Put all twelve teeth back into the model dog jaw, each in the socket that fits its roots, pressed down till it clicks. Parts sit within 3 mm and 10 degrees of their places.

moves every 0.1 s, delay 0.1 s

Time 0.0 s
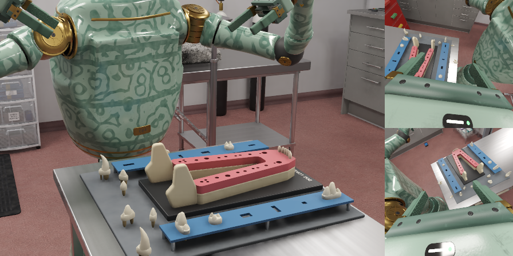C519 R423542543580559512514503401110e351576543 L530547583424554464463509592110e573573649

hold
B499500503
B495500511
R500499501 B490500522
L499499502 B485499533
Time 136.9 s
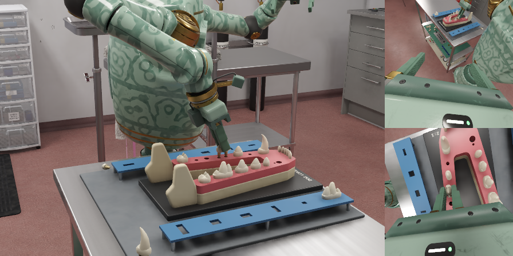C519 R518609537535593514538500407014e439525553 L581547693478554419405509531110e558572770

R500506500
R500506501
R500506501
R500506501
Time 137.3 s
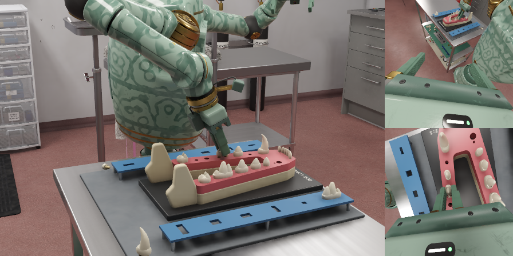C519 R518611537535593514538500407014e440526552 L581547693478554419405509531110e558572770

R500506501
R500506501
R500508501500500500500
R500511501
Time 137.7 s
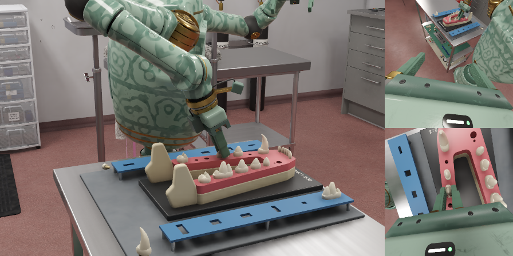C519 R518612537535593513537499407014e440526552 L581547693478554419405509531110e558572770

R500512502
R500500500
hold
hold
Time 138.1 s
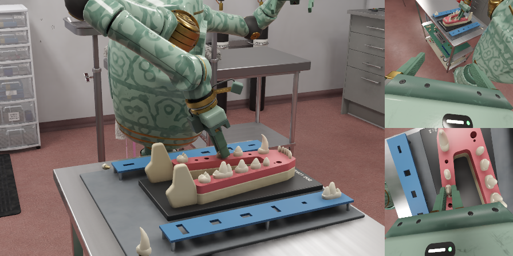C519 R518612537535593513538499407014e440526552 L581547693478554419405508531110e558572770

hold
hold
hold
R500500501
R500500501501501500510
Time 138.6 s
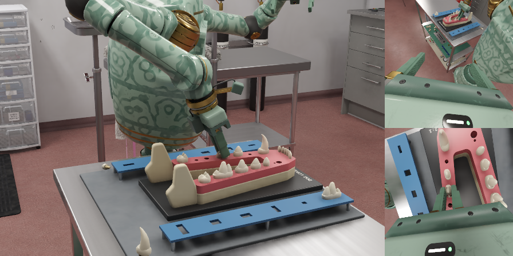C519 R518612537535593514538499407014e440526552 L581547693478554419405509531110e558572770

hold
hold
R500499500
R500497500
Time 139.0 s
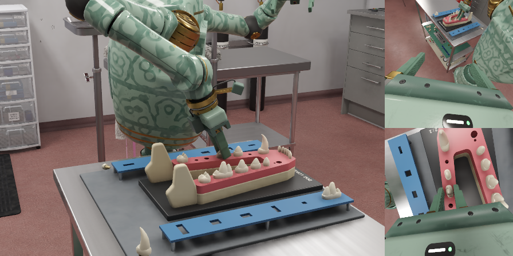C519 R518613537535593514537500407024e440526552 L581547693478554419405509531110e558572770

R499489499
R498480496500501499511
R493478485500505498500
R487481472501509497500
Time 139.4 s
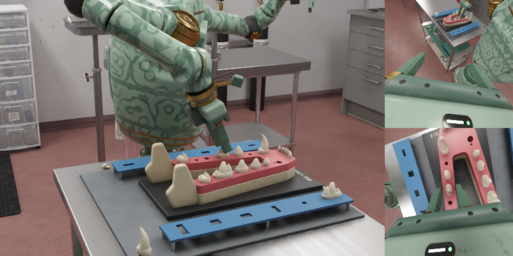C519 R518607536536592514536500407035e439525554 L581547693478554419405509531110e558572770

R480484456502514496500
R476486445502517494500e486513508
R474488441502519493500e488516504
R472489439501520493500e492516500
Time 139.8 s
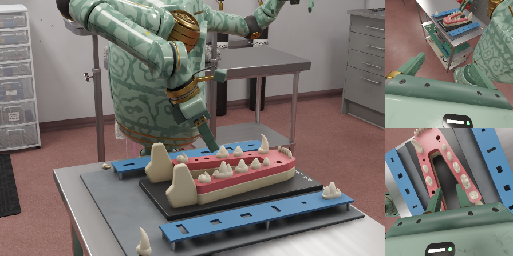C519 R509600517545589507516500401035e434527558 L581547693478554419405509531110e558572770

R472494438500520494500e497516496
R473499437500521494500
R473504436499521493500
R473508438498520493500
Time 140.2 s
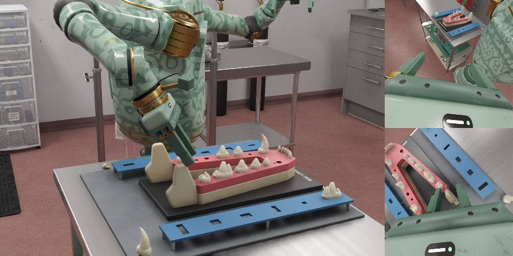C519 R497597491554584494487501401035e432535556 L581547693478554419405509531110e558572770

R473515438497520494500
R475520441497520494500
R477523443497519495500
R479522447497517496500
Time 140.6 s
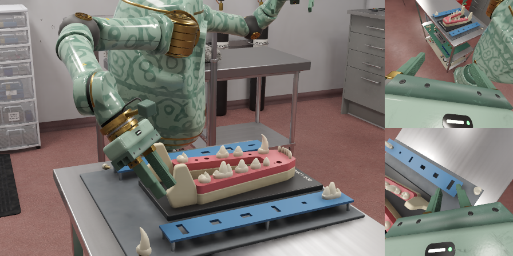C519 R485603466559577475460501409035e436545549 L581547693478554419405509531110e558572770

R483516459496513497500
R489510472497510498500
R494505486
hold
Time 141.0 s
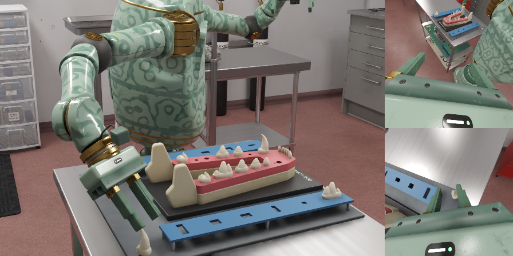C519 R479610451557573463445501417035e443555543 L581547693478554419405509531110e558572770

R500500499
hold
hold
R499506499499499500500
R499512498499498500500
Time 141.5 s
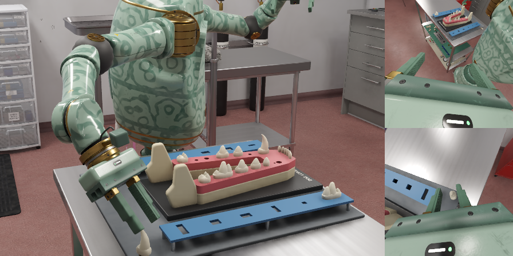C519 R479610451557573463444501417035e444556542 L581547693478554419405509531110e558572770

R499517497499498500500
R500519498500498500500
R500517500500499500500
R500514500
